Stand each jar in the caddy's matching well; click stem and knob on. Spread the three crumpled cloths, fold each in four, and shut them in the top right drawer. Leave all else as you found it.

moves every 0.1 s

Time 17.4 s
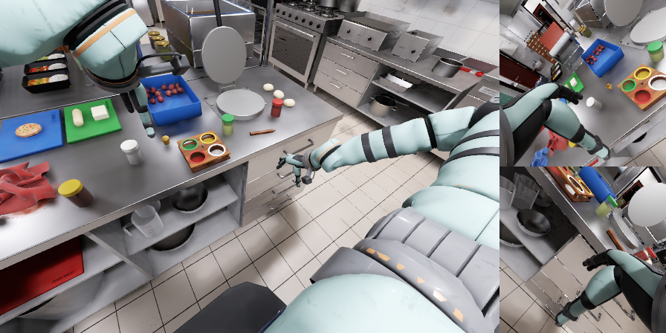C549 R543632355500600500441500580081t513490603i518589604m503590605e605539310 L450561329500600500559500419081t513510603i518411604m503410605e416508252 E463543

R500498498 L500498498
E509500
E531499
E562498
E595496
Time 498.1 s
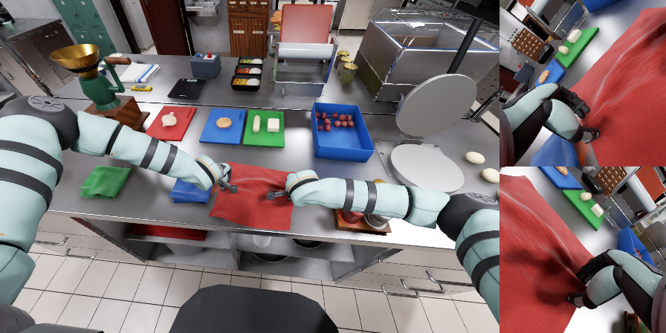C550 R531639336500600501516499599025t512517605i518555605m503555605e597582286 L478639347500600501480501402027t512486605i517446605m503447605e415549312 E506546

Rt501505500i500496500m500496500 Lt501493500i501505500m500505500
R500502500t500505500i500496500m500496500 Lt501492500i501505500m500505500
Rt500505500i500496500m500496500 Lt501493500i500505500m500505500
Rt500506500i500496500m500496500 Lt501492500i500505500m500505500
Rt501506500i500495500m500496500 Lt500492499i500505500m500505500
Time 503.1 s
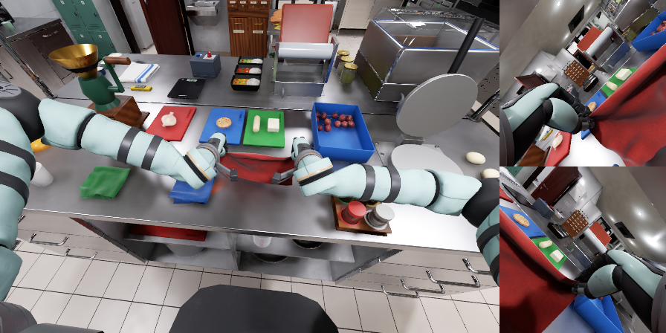C550 R533607350504588546507453588000t513531605i516541605m503539605e601572287 L478607356506588546489547412000t514471605i519460605m506461606e409542308 E506546

hold
hold
hold
hold
hold
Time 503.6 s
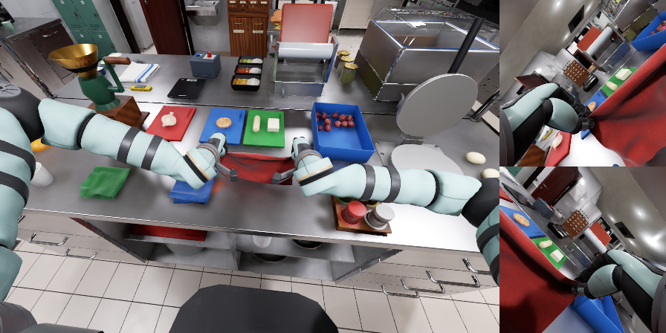C550 R533607350504589546507453588000t513531605i516541605m503539605e601572287 L478608356506588546489547412000t514471605i519460605m506461606e409542308 E506546

hold
hold
hold
R500500498 L500500498
R500502496 L500502496
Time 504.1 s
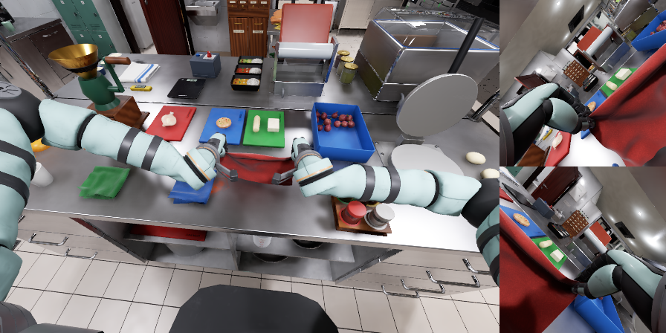C550 R533608350504589546507453588000t513531605i516541605m503539605e601572287 L478608355506588546489547412000t514471605i519460605m506461606e409542308 E506546

R499505492 L500505493
R499507490501501500500 L500507490
R499509488 L499509487
R499511486 L499511485
R499511485 L499511485
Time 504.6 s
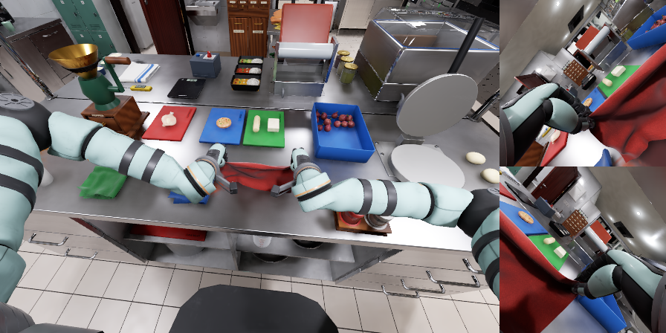C550 R532613344504588547508453588000t513531605i516541605m503539605e601577285 L478613349506588546489547412000t514471605i519460605m506461606e409547308 E506546

R499511484e500508496 L499510485
R499510484e500508496 L499510484e503510501
R499510484e500510495 L499510484
R498510484e499510495 L499509484
R498510484 L499510484e497519497
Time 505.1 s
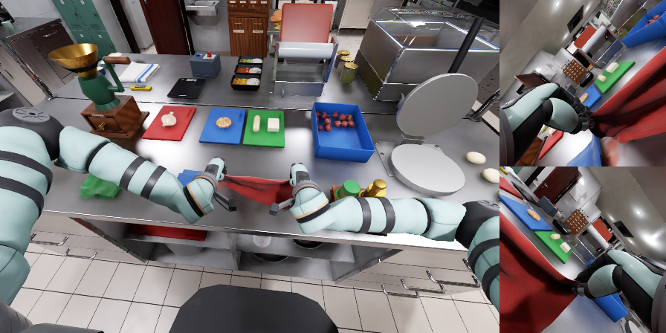C550 R532619336504588547508453588000t513531605i516541605m503539605e601582282 L477619341506588546489547412000t514471605i519460605m506461606e409553308 E506546

R499511485 L498511484e494525494
R498512485 L498511485
R498511486 L499511486
R499512486 L499513486e497521494
R499513486 L499513487e496524492
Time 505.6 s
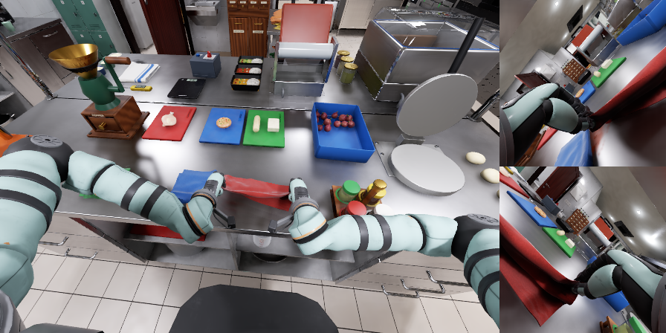C550 R531627328504588547508453588000t513531605i516541605m503539605e601589278 L476627334506589546489547412000t514471605i519460605m506461606e406564306 E506546

R499513486 L499513487
R499512486 L499512486
R499512487 L499512486e498519492
R499511488 L499510487e497520490
R499508489 L499508489e498516492
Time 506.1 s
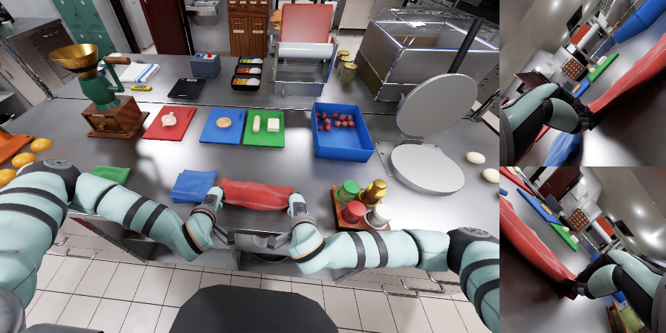C550 R530634322504588547508453588000t513531605i516541605m503539605e600594274 L476634327506588546489547412000t514471605i519460605m506461606e404575301 E506546

R499505491 L499505492
R500503494 L499503495
L500501497
hold
hold
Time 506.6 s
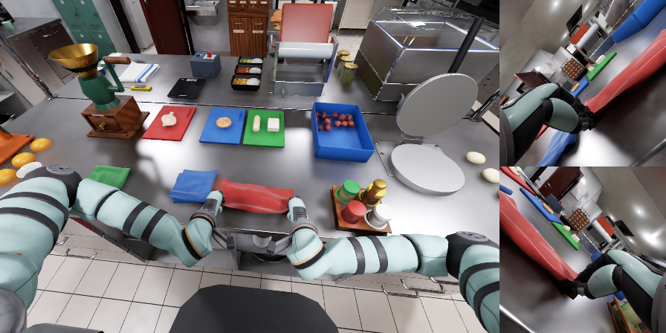C550 R530635320504588547508453588000t513531605i516541605m503539605e600596273 L476635326506588546489547412000t514471605i519460605m506461606e404578300 E506546

R500496499499500500500 L500496499
R500493499497500500500e501494504 L500492499498499501500
R500487500495500501500e502492505 L500487500495499501500
R500482500493500501500e503491505 L500482500493500501500
R501478500490500501500e502491506 L500478500491500501500
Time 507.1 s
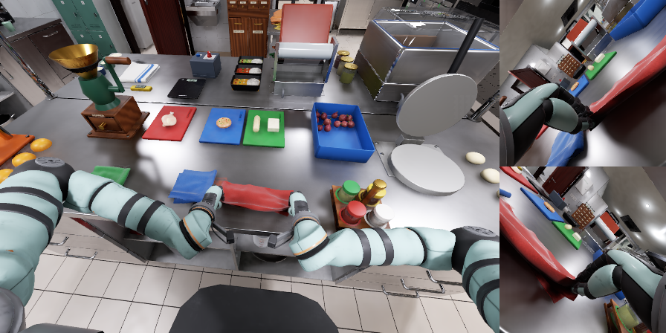C550 R530630320503592538508461592000t513532605i516541605m503539605e601593275 L476630326504592539489539409000t514471605i519460605m506461606e403574301 E506546

R500475500489500501500e502490507 L501475500489500502500
R500476499488500501500e500490508 L501476499488500502500
R500479498487500501500e499489509 L500478498487500502500
R500481498486500501500 L500481497486500502500
R500482497486500501500 L500482497486500501500
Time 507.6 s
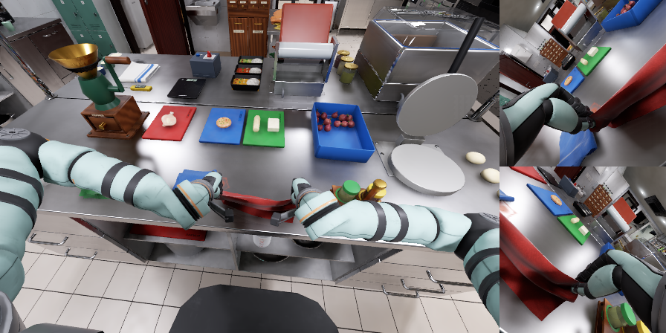C550 R530619319501598517509483598000t513532605i516542605m503539605e602587279 L476619325501598518488518402000t514471605i519460605m506461606e401559304 E506546

R500482497486500501500 L500482497486500501500
R500483497486500501500 L500483497486500502500
R500483497486500501500 L500483497486500502500
R500484497487500501500 L501483497487500502500
R500485497488500501500 L501485497488499501500
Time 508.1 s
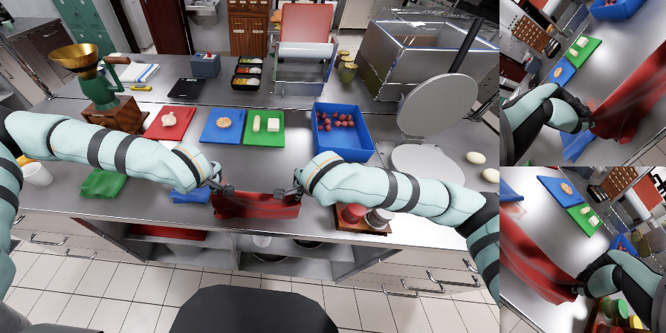C550 R530610317499599489509511599000t513532605i516542605m503539605e601579284 L476610322498599490488490401000t514471605i519460605m506461606e401547304 E506546

R500486497489500501500 L500487497489499501500
R500490497492500501500i500486494 L500490498492500501500
R500494498495500500500 L500493498
R500496499498500500500 L500496498498500500500
hold
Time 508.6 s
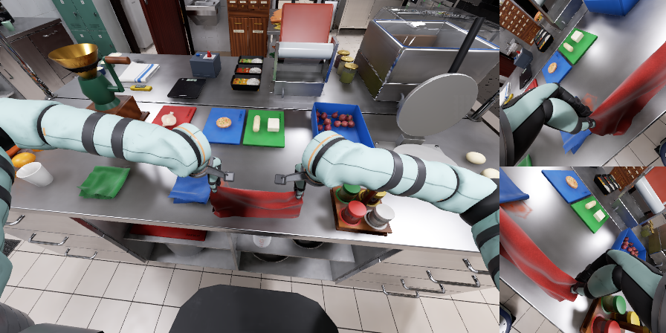C550 R530607316498598479509521597000t513531605i517541605m503539605e601572287 L476607321498598480489480403000t514471605i519460605m506461606e401542304 E506546

hold
hold
hold
L500499499
hold
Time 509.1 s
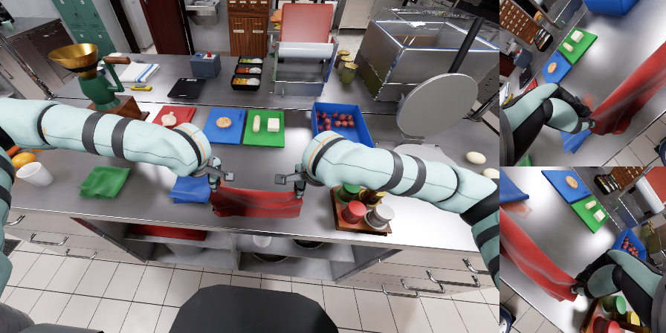C550 R530607316498598479509521597000t513531605i517541605m504539605e601573287 L476607321498598480489479403000t514471605i519460605m506461606e401542304 E506546

hold
hold
hold
hold
hold
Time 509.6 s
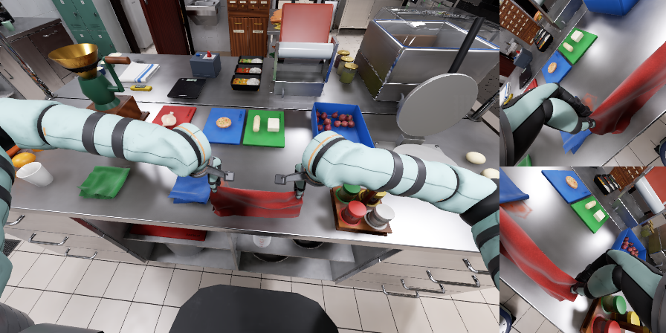C550 R530607316498598479509521597000t513531605i517541605m504539605e601573287 L476607321498598480489479403000t514471605i519460605m506461606e401542304 E506546

R500500500 L500500500
R500502501 L500502502
R501506504 L500506505
R501509507 L501509507
R501510510 L501510510
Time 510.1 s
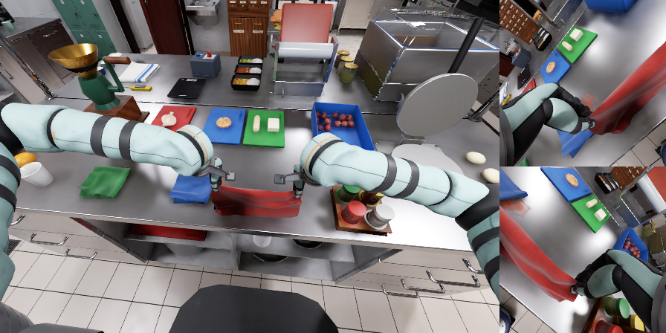C550 R530610318498598479509521597000t513531605i517541605m504539605e601575286 L476610324497598479489479403000t514471605i519460605m506461606e401545304 E506546

R502511512 L501511512500501500500
R502511513 L501511513
R501510513 L501510514
R501509514501500500500e494513497 L501509514501500500500
R501509514 L502508514
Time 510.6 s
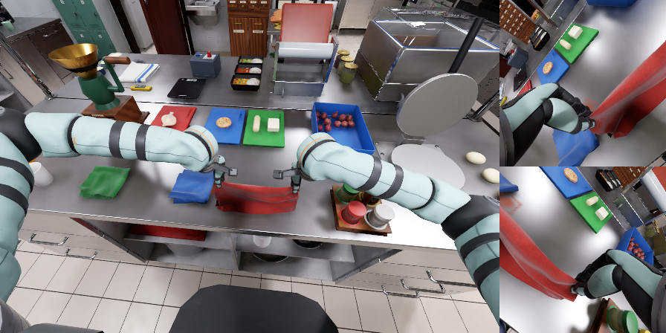C550 R531617327498598479508521597000t513531605i517541605m504539605e598582285 L476617332497598479488479403000t514471605i519460605m506461606e403550305 E506546

R502509514 L502508515
R502508515 L502508515
R502509515 L501509515
R502509514 L501509514
R501510513 L501510514
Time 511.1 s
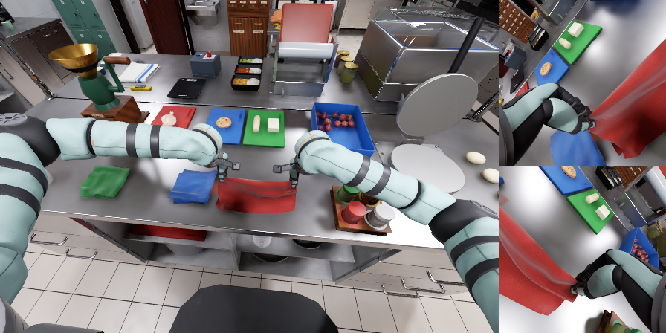C550 R532623335498598479509521597000t513531605i517541605m504539605e595585284 L477622341497598480488479403000t514471605i519460605m506461606e406554307 E506546

R501510513 L502511513
R501510513 L501510513
R501510512 L501510513
R501511512 L501511513
R501511513 L501511513
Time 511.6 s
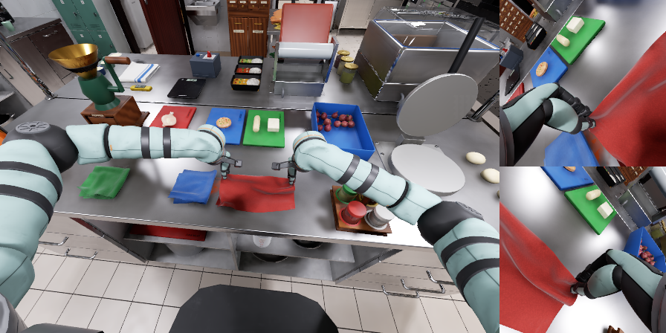C550 R532629343498598479509521597000t513531605i517541605m504539605e592588285 L478629349497598479488479403000t514471605i519460605m506461606e409559308 E506546

R501510513 L502510513
R502510513 L502510513
R502509512 L502509512
R501506510 L501507510
R501503507 L501504507
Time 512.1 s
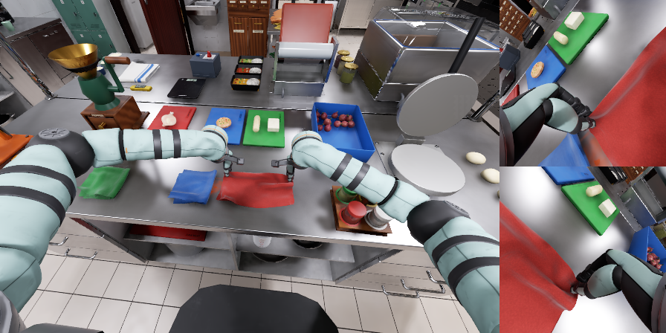C550 R533635350498598479509521597000t513531605i517541605m504539605e588589286 L479635356497598479488479403000t514471605i519460605m506461606e413564309 E506546

R501502504 L500501504
L500499501
hold
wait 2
Rt501518493i499489495m500496497 Lt501482493i497509496m498505497
Rt500507497i500500499m500505499 Lt500492497i499499500m497497499
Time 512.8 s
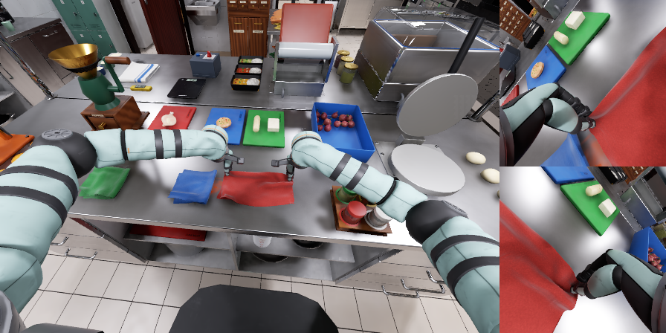C550 R533636351498598479509521597000t513531605i517541605m503539605e588589286 L479635357497598480488480403000t514471605i519460605m506461606e414564309 E506546

Rt499495499i500513501m500515500 Lt499503499i500488501m498487500
Rt499491499i499515500m500517500 Lt500508499i500484500m499483500
Rt500489500i500515500m501515501 Lt500510500i499485499m499484500
Rt500493500i500507499m500507500 Lt500507500i499491499m500492500
Ri500502500m500502500 Lt500503500i499497500m500498500
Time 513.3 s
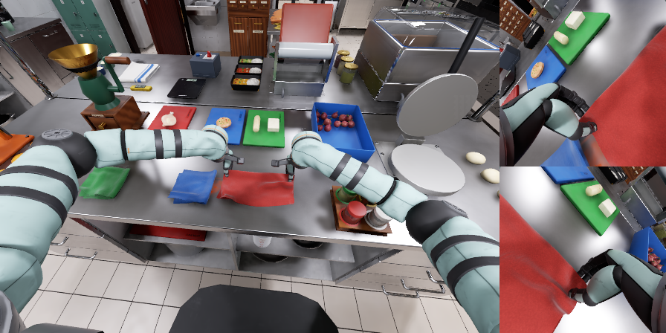C550 R533636351498598479509521597021t513523604i518557605m503556605e588589286 L479635357497598480488480403020t513477604i518444605m503444605e414564309 E506546

hold
Li500501500
Li500501500
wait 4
R500495499 L500495500e502495502
R500490500 L500491500
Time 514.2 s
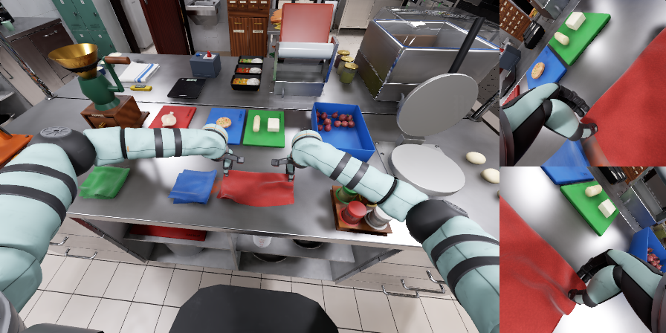C550 R533634351498598479509521597023t513522604i518557605m503557605e588589286 L479634357497598480488480403023t513479604i518443605m504443605e414563309 E506546

R500483501 L500483500
R500478501500499500500 L501478500
R500484500 L501485499
L500494499
hold
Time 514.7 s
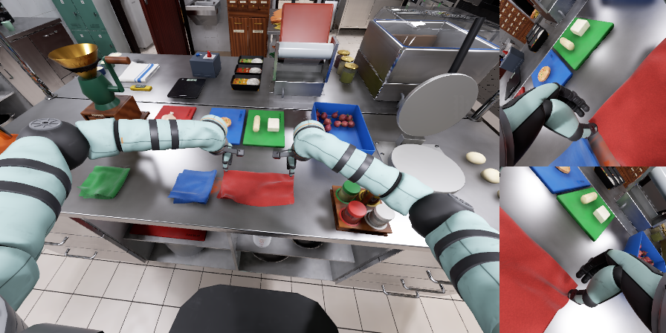C550 R533628352498598479508521598023t513522604i518557605m503557605e588586288 L479628357497598480488480403023t513479604i518443605m504443605e413559310 E506546

L500499499
R499498499500499500500t500497500i500503500m500503500 L501498498500502500500t500503500i500496500m500496500
R496494499502494501500t500492500i500508500m500508500 L503494494501507499500t500509500i500491500m500491500
R493491499503488501500t500487500i500513500m500513500 L506490490502512499500t500513500i500487500m500487500
R492492499503485501500t500489500 L508491488503515498500
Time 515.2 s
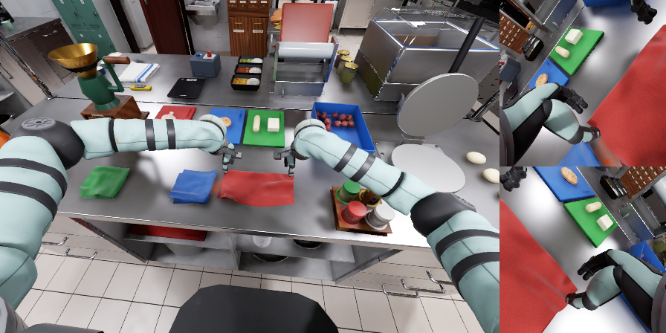C550 R531626352500598482495518598041t513513604i518567606m503567605e589585288 L481626355496598482475482405042t513488604i518433605m504433605e412558309 E506546

R492494500504485501500 L508494488503515498500m500494500
R492495500504485502500 L508495488502515498500
R492495500503484502500 L508495488502515498500
R492496500503484501500 L508495488503515498500
R491495500504485501500 L508495488503515497500
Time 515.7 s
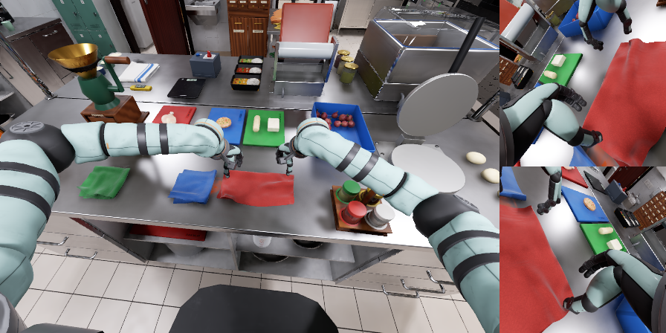C550 R527624353502599489466511593050t513508604i518570605m503570605e590585287 L485624349495599489448488415050t513492604i518430605m504430605e408559307 E506546

R491495500504485502500 L508495488502515497500
R492495499504485502500 L508495487502516498500
R492495500504485502500 L508495487503515498500
R492495500503484502500 L508495488503515498500
R492495500503484501500 L507495488502515498500
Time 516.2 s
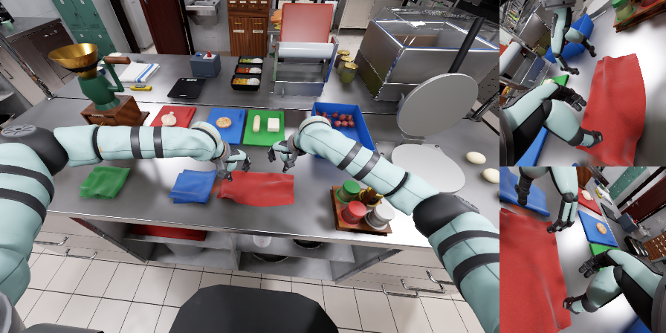C550 R522622354501600496440504580050t513508604i518570605m503570605e590585287 L489622343497600495425494434050t513492604i518430605m504430605e405559306 E506546

R492496499503485501500 L507495488502515498500
R491497499503485501500 L508496488502515498500
R490498499502484501500 L508496488502515498500
R490500499501484501500 L509498489502515498500
R490502499501484501500 L509500490501516499500
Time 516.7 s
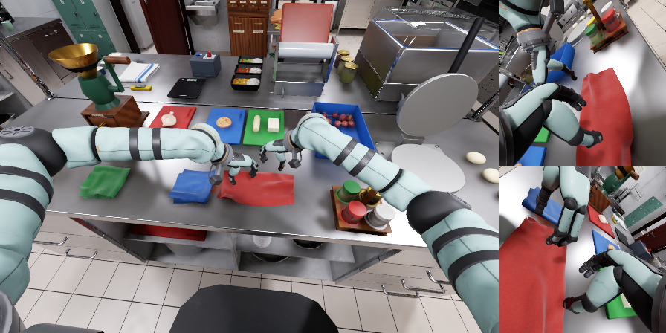C550 R517622354500600500419500559050t513508604i518570605m503570605e587585289 L494621338500600500409499458050t513492604i518430605m504430605e405560306 E506546

R490502499501484501500 L510502491500516499500
R490502500500484500500 L510504492500515499500
R489503499500484500500 L510505492500515500500
R489503499500485500500 L510504492500516500500
R489502499500485500500 L510504491500516499500
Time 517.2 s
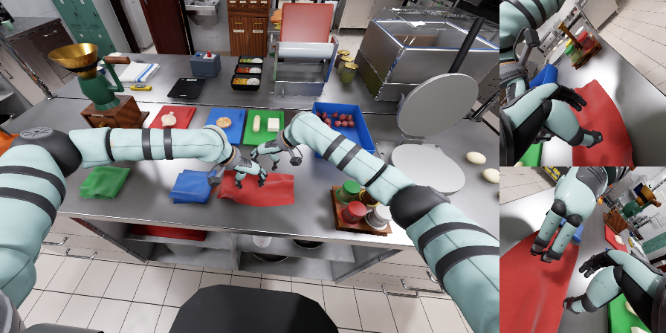C550 R511625354500600500405500532050t513508604i518570605m503570605e580585292 L499624334500600500401500487050t513492604i518430605m504430605e409562307 E506546

R489502499501484501500 L510505492500515499500
R490502499501486501500 L509504493500514500500
R492501499500488500500 L508503493501512500500
R495500498500491500500 L506502495501508500500
R497500498500495500500 L503501497500505500500e506500502
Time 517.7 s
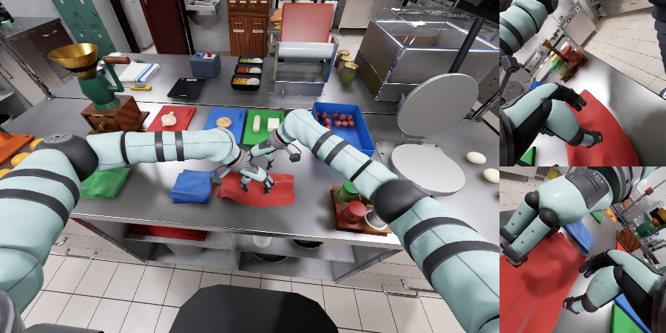C550 R506626354499600500400499510050t513508604i518570605m503570605e572584294 L504626331501600500400501508050t513492604i518430605m504430605e414566308 E506546

Le503499501
L501498498
hold
hold
R500501499 L500501499
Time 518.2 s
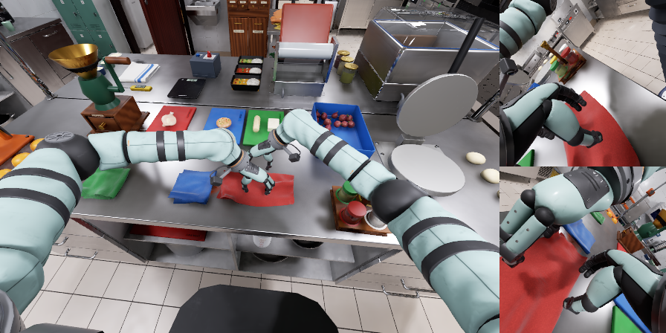C550 R506627354499600500400499509050t513508604i518570605m503570605e571584295 L504627331501600500400501509050t513492604i518430605m504430605e415566309 E506546

R500503499 L499504499500501500500
R500508498501501500500 L498508499
R500512498501502499500 L498512498500501500500
R500513498500502499500 L498514498501502500500
R500512498500502500500 L499512498501502500500
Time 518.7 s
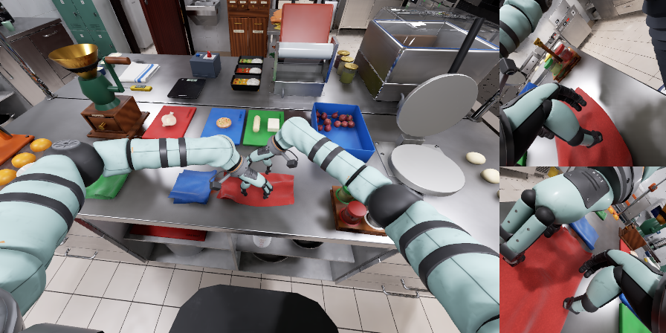C550 R506633354500600500401500512050t513508604i518570605m503570605e570586294 L503633330501600500401501512050t513492604i518430605m504430605e415570308 E506546

R500509498 L499509498
R500505498 L499505499500501500500
R500502499
hold
L500499499
hold
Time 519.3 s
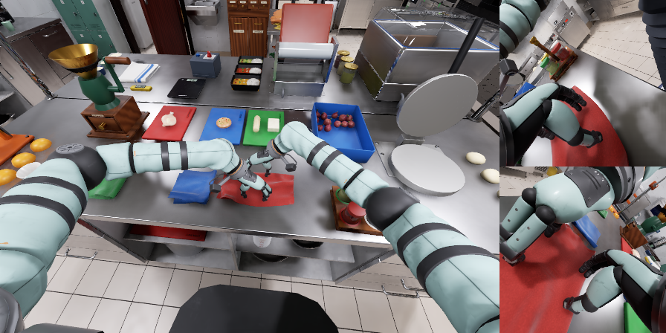C550 R506636354499600500401499512050t513508604i518570605m503570605e569588293 L502635330501600500401501513050t513492604i518430605m504430605e415572307 E506546

R501498498500501500500
R501499498 L501500498
R500501498 L501502498
R500501498 L501502499
R500501498 L500502499
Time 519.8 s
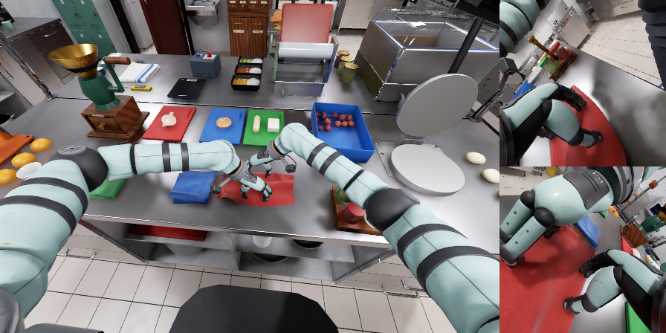C550 R506636354499600500401499513050t513508604i518570605m503570605e570588293 L503637330501600500401501513050t513492604i518430605m504430605e416573307 E506546

R500502498 L500502499
R500502499 L500502499
R501502499 L501501498
R501502499 L501501498
R500502498 L500502499
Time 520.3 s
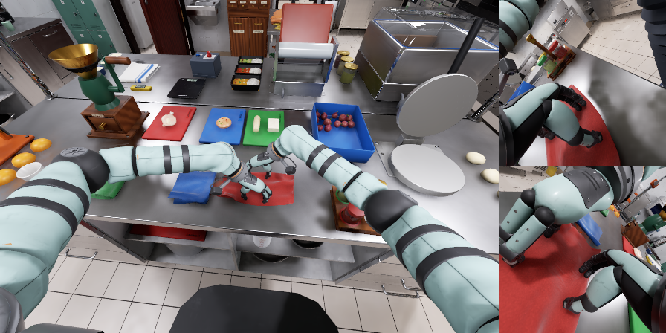C550 R506638354499600500401499513050t513508604i518570605m503570605e569589292 L503639330501600500401501513050t513492604i518430605m504430605e416574307 E506546

R500501498 L500502499
R500502499 L500502499
R500498499 L500498499
hold
hold
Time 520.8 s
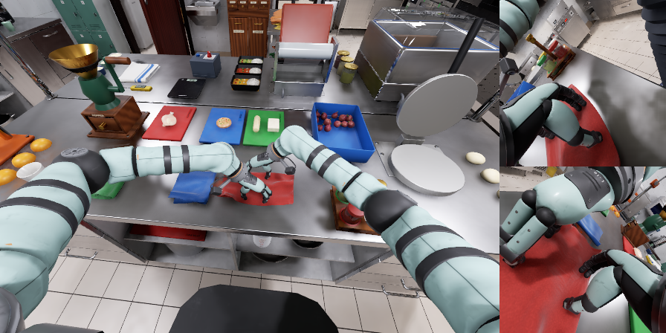C550 R506639354499600500401499513050t513508604i518570605m503570605e569589292 L503639330501600500401501513050t513492604i518430605m504429605e416574307 E506546

hold
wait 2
R501499499 L500500499
R501500499 L500501499
R500501499 L501502499
R500501499
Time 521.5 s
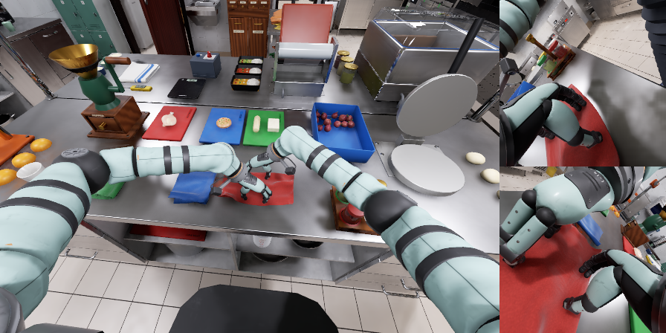C550 R506639354499600500401499513050t513508604i518570605m503570605e569589293 L503639331501600500401501513050t513493604i518430605m504430605e416574307 E506546

L500503499
R500502499
Lt500499501m500498501
Rm501501501
L499502499t500498501
hold
Rt501501501
Rt500506501i500496500m500496501 Lt500497499i500505500m500504500
Rt500506500i500495500m500495500 Lm500505500
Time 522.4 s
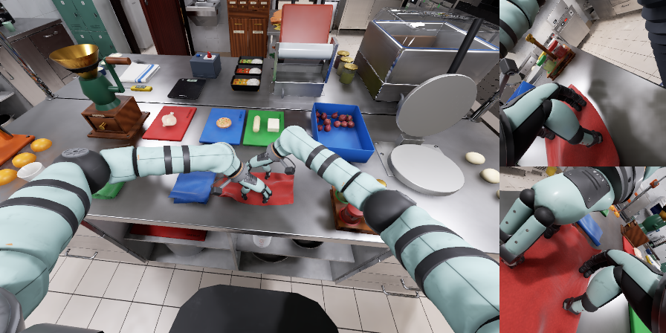C550 R506639354499600500401499513049t512508605i518570605m504570605e568589293 L503639331501600500401501513049t512492605i518431605m503430605e416574308 E506546

R501502499t500504500m500495500 Lt500497500i500505500
R501501499t500504500i500495500m500495500 Lt501495500i500505500m500505500
Rt500504500i500495500m500495500 Li500505500m500505500
Ri500495500m500495500 Li500505500
R501502499t500504500i500494500m500495500 Lt500495500i500504500m500504500
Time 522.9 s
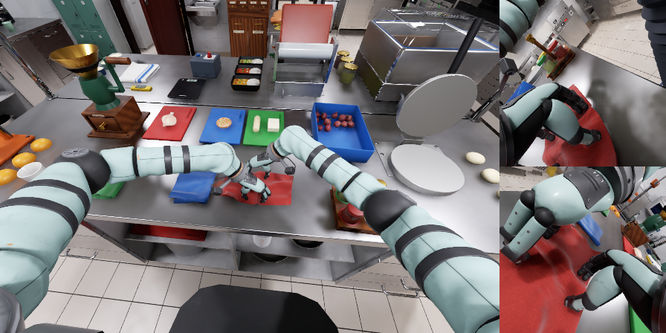C550 R506639354500600500401500513038t512512605i518562605m504562605e569589293 L503639331501600500401501513039t512489604i518439605m503437605e416574308 E506546

Rt501505500i500494500m500495500 Lt500495500i500504500m500504500
Ri500494500m500495500 Lt500495500i500504500m500504500
Rt501506500i500494500m500495500 Lt501495500i500504500m500504500
Rt500506500i500494500m500495500 Lt501495500i500504500m500504501
Rt500506500i500494500m500495500 Lt501495500i500504500m500504501
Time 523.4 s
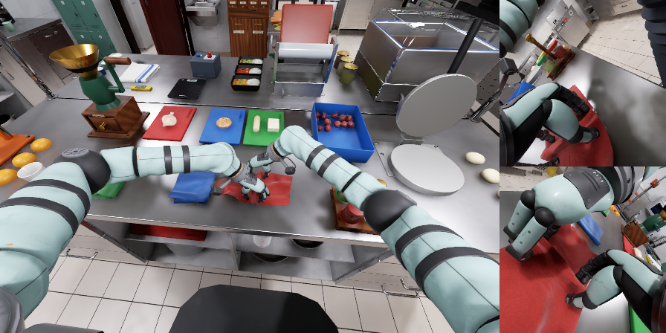C550 R506639354500600500401500513027t513515605i518555606m504555605e569589293 L503639331501600500401501513029t512485604i517444605m503443605e416574308 E506546

Rt500506500i500494500m500495500 Lt501495500i500504500m500504500
Rt500506500i500494500m500495500 Lt501495500i500504500m500504500
Rt500507500i500493500m499495500 Lt500495500i500505500m500504500
Rt500507499i500493499m499495500 Lt500495500i500505500m500504500
Rt500507500i500493499m500495500 Lt501495500i500505500m500504500
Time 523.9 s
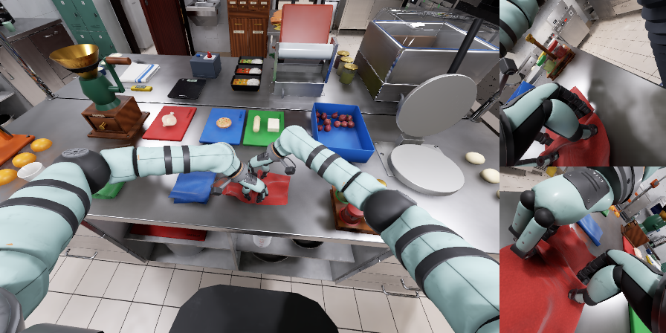C550 R506639354499600500401499513012t512522605i518546606m503547605e569589293 L503639331501600500401501513018t512480604i517450605m503449605e416574308 E506546

Rt500507499i500493498m500495500 Lt501495500i500505500m500504500
Rm500495500 Lt501495500i500505500m500504500
Rt500503500m500495500 Lt501494500i500506499m500504500
Rt501504499i500499499m500499499 L500502500i500506499m500504500
Rt501509498i499496499m500498499 Lt501494500i500505499m500504500
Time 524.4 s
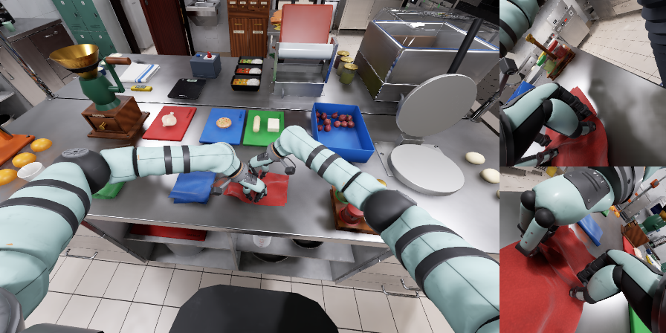C550 R506639354499600500401499513003t512526605i518541605m503541606e569589293 L503639331501600500401501513006t512475605i518457605m503454605e416574308 E506546

Rt501513496i499493497m501497498 Lt501494500i500504499m500504501
Lt501499500m500504501
Lm500505500
Lt501493498m500501499
Lt502488497i499506498m500501498
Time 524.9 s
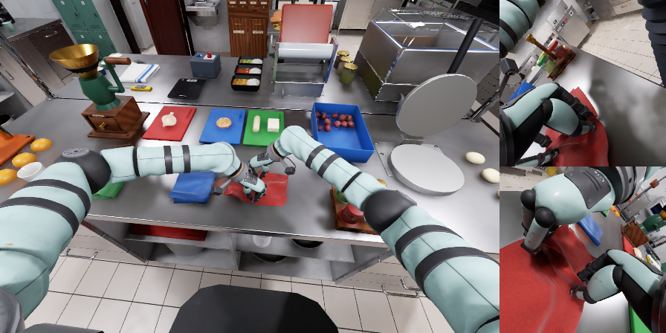C550 R506639354499600500401499513001t512527605i518541605m504542605e568589293 L503639331501600500401501513003t512475605i518459605m503460605e416574308 E506546

Lt502485496i499508497m500502498
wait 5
L500503499
hold
R500503499 L500502499
hold
R501502499
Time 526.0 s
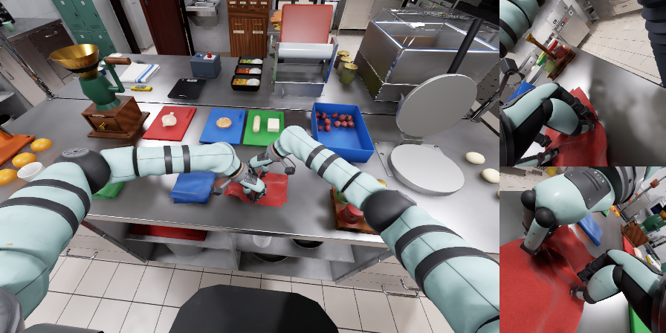C550 R506639354500600500401499513001t512527604i518541605m504542605e569589293 L503639331501600500401501513001t512473605i519460605m503459605e416574308 E506546

L500503499
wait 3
R500500499t501513496i499492497 L500501499t502485496i498508497
R500498499t502518494i498490496m500494497 L500498499t503481494i498510495m501504498
R501493499 L500494499t503480493i498511495m501505498
R501488499t502519494i498489495 L500489499
